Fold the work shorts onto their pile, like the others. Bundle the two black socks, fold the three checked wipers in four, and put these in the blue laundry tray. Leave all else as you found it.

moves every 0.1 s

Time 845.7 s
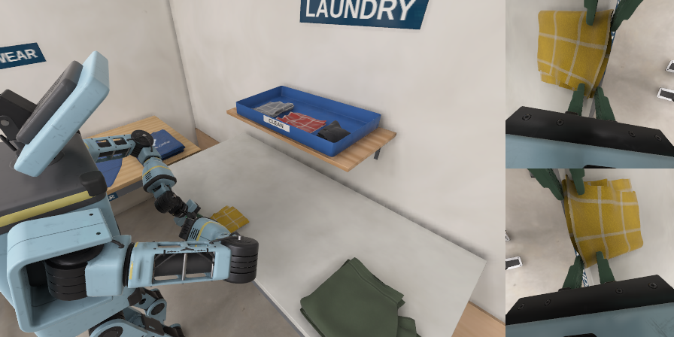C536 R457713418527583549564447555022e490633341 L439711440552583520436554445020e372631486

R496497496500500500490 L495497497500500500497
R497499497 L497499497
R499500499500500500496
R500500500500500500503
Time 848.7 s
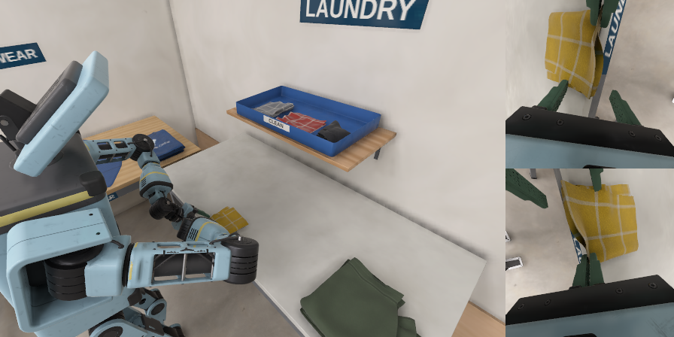C536 R456711417527583549564446555003e490633341 L438712439560575527442564450077e372635484

hold
hold
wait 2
L505499504
L509499508
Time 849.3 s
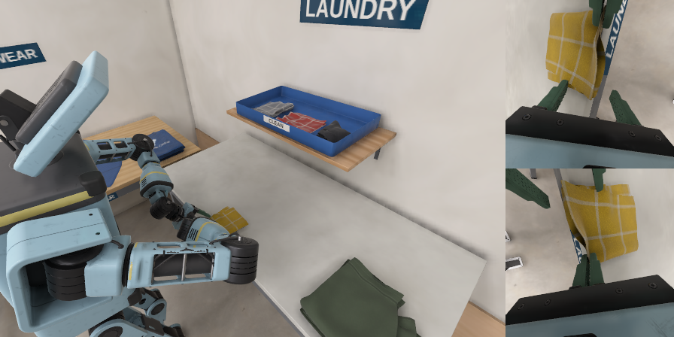C536 R456711417527583549564446555003e490633341 L439711440560575527442564450077e372635484

L510499510
L509499508
L507498506
L505497504
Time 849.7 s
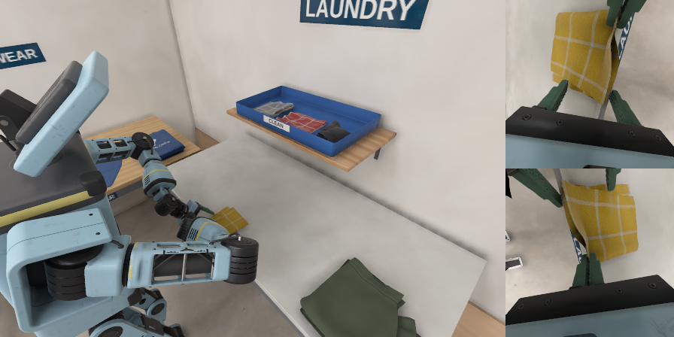C536 R456711417527583549564446555003e490633341 L443711443560575527442564450077e372633485

L502497502
L500497500500500500490
L498497498
L496497497500500500487
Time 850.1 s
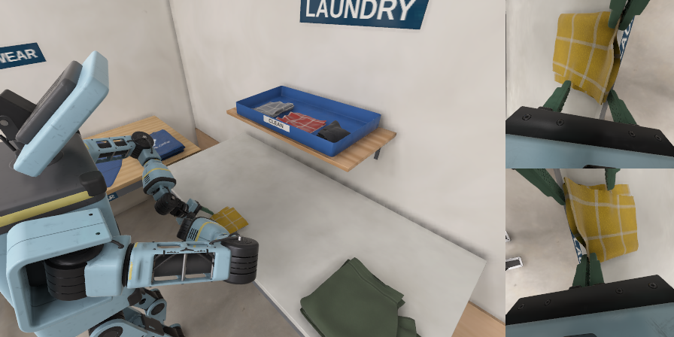C536 R456711417527583549564446555003e490633341 L442709443560575527442564450060e372632485

L496498496
L496499496500500500486e502498499
L495501495
L495503495500500500481
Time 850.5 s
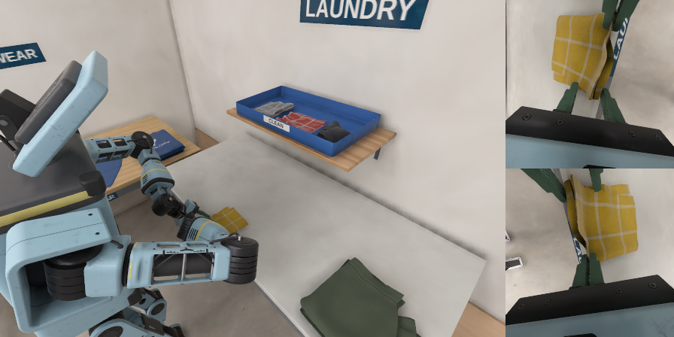C536 R456711417527583549564447555003e490633341 L440709441560575527442564450035e372632485

L494505494
L494504495
hold
hold
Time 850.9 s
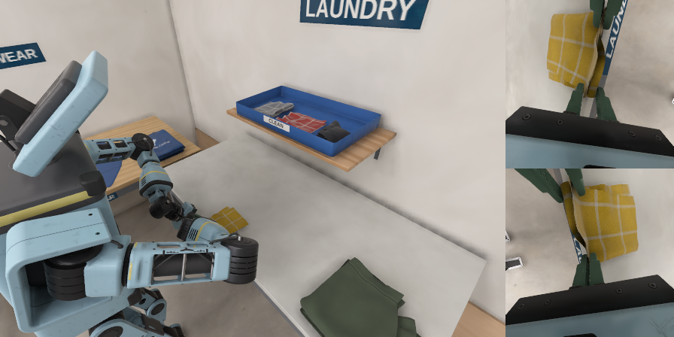C536 R456711417527583549564446555003e490633341 L438711440560575527442564450023e372634485

hold
L500500500500500500490
L500500500500500500490
L500500500500500500490
L500500500500500500493
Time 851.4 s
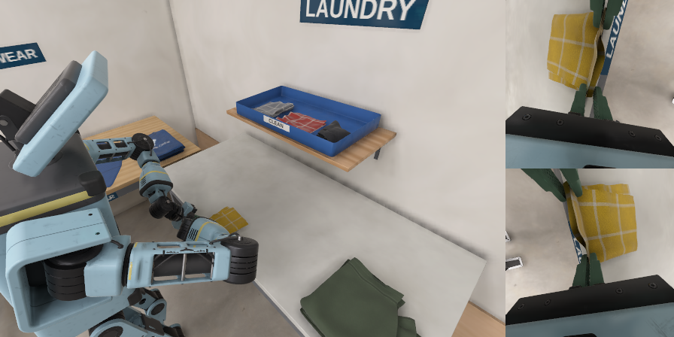C536 R456711417527583549564446555003e490633341 L438711440560575527442564450014e372634485

L500500500500500500493
L500500500500500500494
L500500500500500500494
L500500500500500500494
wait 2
R501496500499501500500 L502492502500501501500
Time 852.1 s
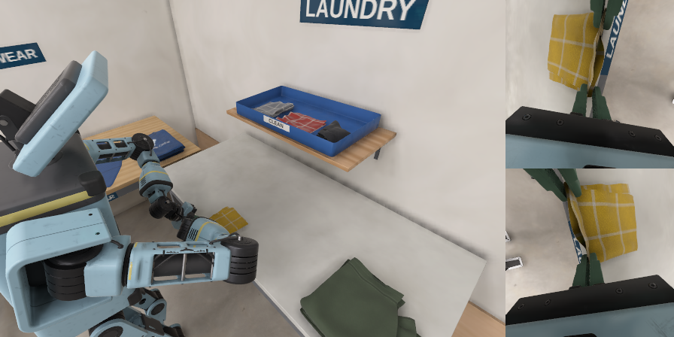C536 R456711417527583549564446555003e490633341 L438710440560575527442564450011e372634485

R503488502498502500500 L504484503500502501500
R505483504498502500500 L505481504499503501500
R506482505499502500500 L505481504
R507481506 L506481505499501501500e502482505
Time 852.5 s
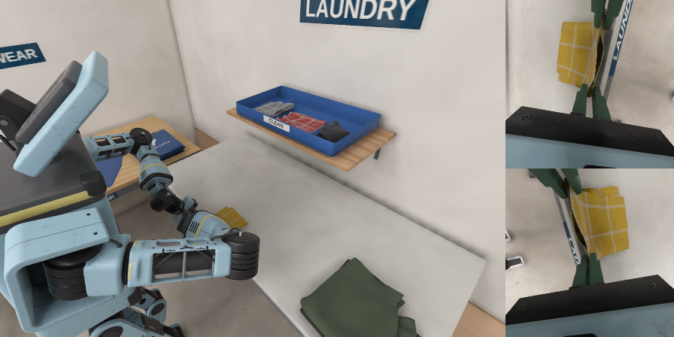C536 R458705419528584547566448554003e491629341 L440703441560576524440563451011e371628487

R508480507501500499500 L508481506
R509480508e504483502 L510480508
R511479510 L510479510499499501500
R511479511500499499500 L511479510
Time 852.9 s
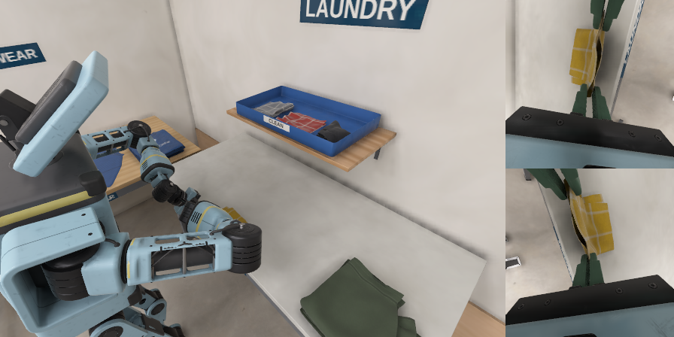C536 R462696422529583548565447554003e493622342 L444694444559577524439562450011e372620489

R512480510 L511481510
R513481511501499499500 L512481511500499501500
R513480512 L513481512
R513480511 L514480511
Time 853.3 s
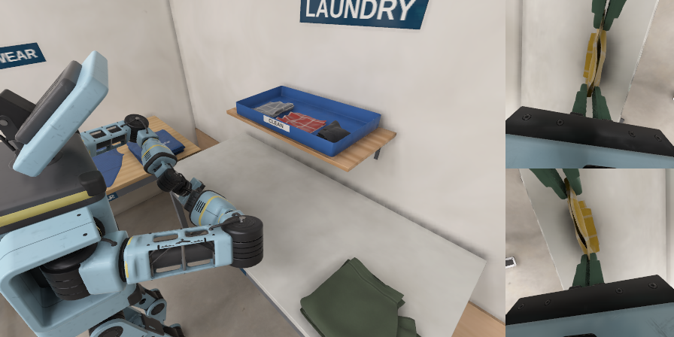C536 R468687427529582549564445554003e494616342 L450685449558578524439561449011e372613490

R513479511 L513479511499500500500e501481502
R512477511501499499500e502482501 L512478511499499501500
R511475510 L511475510
R510472509501500499500 L510471508
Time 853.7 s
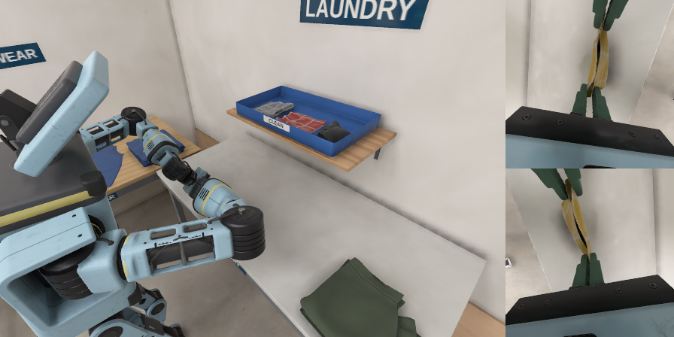C536 R473677432530582550563444554003e495608342 L455675454557579524439560448011e372605491

R509470508501500499500 L509471508
R509468508501499498500 L509469508
R508469507 L508469507
R504481504501500499500 L504481504
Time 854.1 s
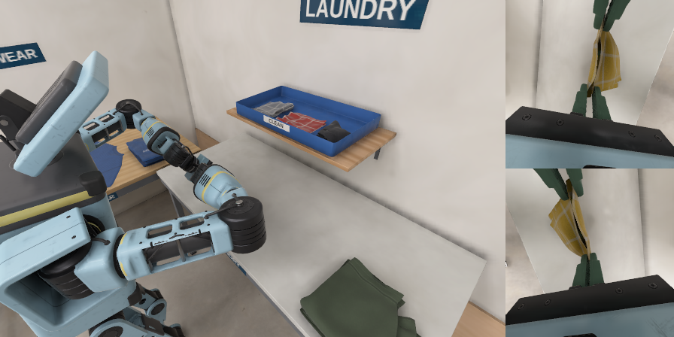C536 R477663435531580551561442554003e496601341 L459661457557579524439560448011e371597491

R501494501 L501494502
R500500500
L501499500
hold
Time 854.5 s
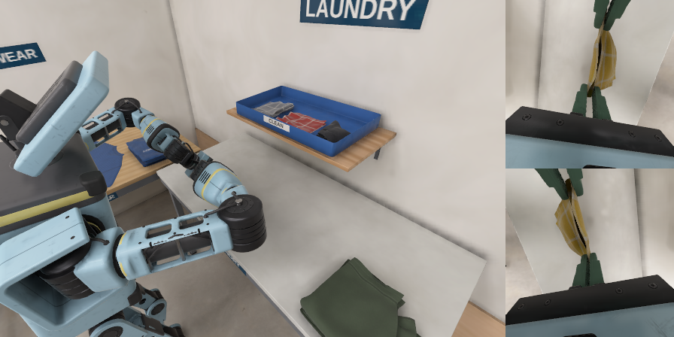C536 R478662436531580551561442553003e496600341 L459660457557579524439560448011e371596491

hold
hold
hold
hold
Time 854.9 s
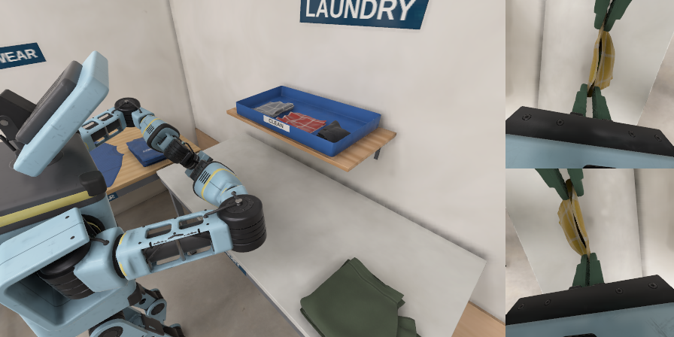C536 R478662436531580551561442553003e496600341 L460659457557579524439560448011e371596491

hold
hold
hold
hold
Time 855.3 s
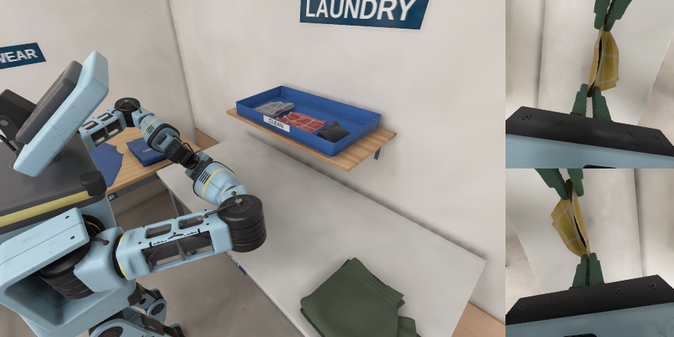C536 R478662436531580551561442553003e496600341 L460659457557579524439560448011e371596491

hold
hold
hold
hold
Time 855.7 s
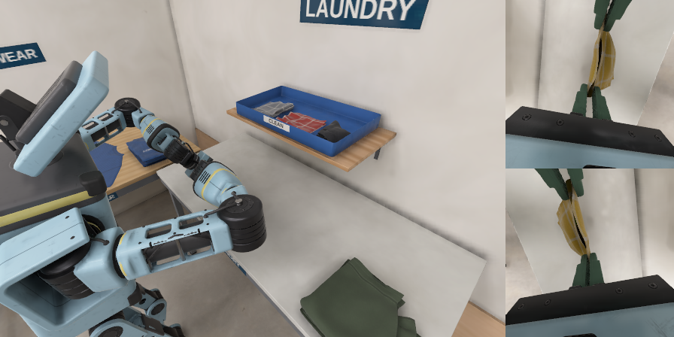C536 R478662436531580551561442553003e496600341 L460660457557579524439560448011e371596491

hold
hold
hold
hold
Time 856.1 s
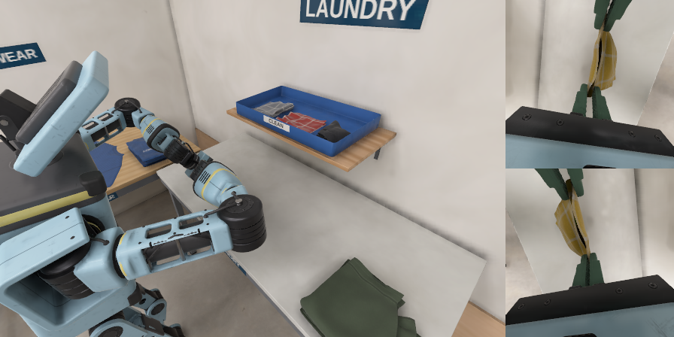C536 R478662436531580551561442553003e496600341 L460660457557579524439560448011e371596491

hold
hold
hold
hold
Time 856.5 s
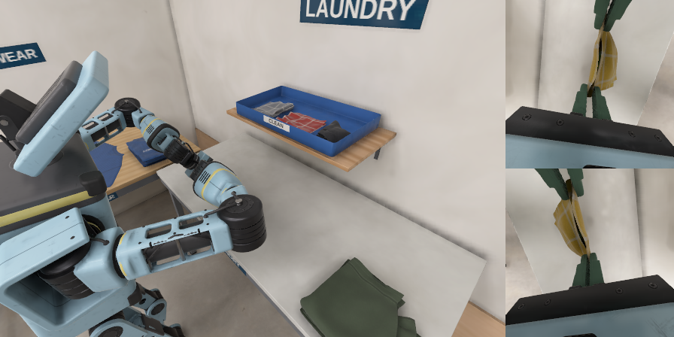C536 R478662436531580551561442553003e496600341 L460660457557579524439560448011e371596491

hold
hold
hold
hold
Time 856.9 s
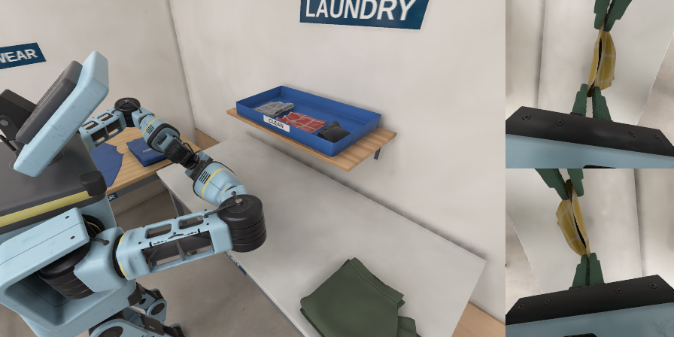C536 R478662436531580551561442553003e496600341 L460660457557579524439560448011e371596491

R501483500501500499500e500487498 L500484500501500499500
R501466501502500498500e499478496 L501467501502499498500
R501458501502500498500e499477495 L502459501502500497500
R501461501502500498500e499480496 L502462501502500498500e495477498
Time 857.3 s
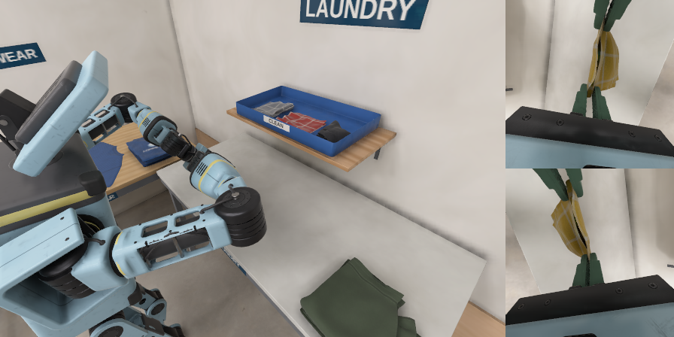C536 R478650436533578553560439552003e495593340 L460648457559576525441563449011e369590491

R501462502502500497500e498481496 L502463502502500498500e496478497
R501459502503500497500e497479495 L502460502502500498500e495478497
R501460501503500498500e497480495 L501461502502499498500e495480497
R501461501502500498500e497482495 L501462501502499498500e495481496
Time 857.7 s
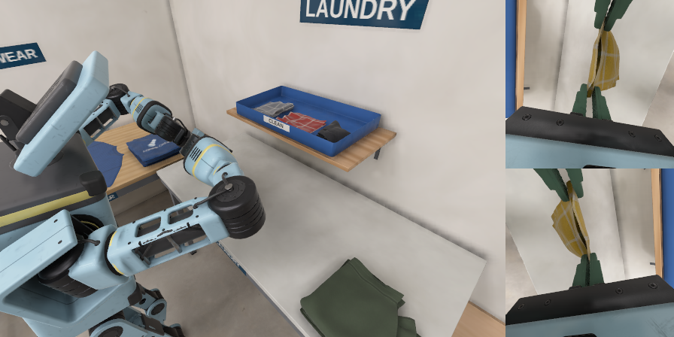C536 R479633437536575556558435550003e494584338 L461631458561574528443566451011e367580490

R502459502502500497500e496481496 L502460501503500497500
R502460502502500497500e495481496 L502460502
R501462501503500497500e495483496 L502462502502500498500
R501459502503500497500e495482496 L503459501503500497500
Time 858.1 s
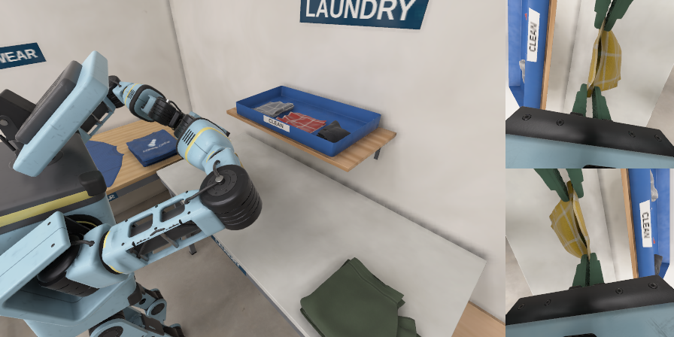C536 R480615437539571559555431547003e492576336 L461613459564571530446570453011e364572488

R502461501503500497500e495484497 L502461501503500497500
R502461501503500497500e494484497 L502461502503500496500
R502458502503500496500e493482497 L502458502503500496500
R501459502503500496500e493484498 L502460502503500497500
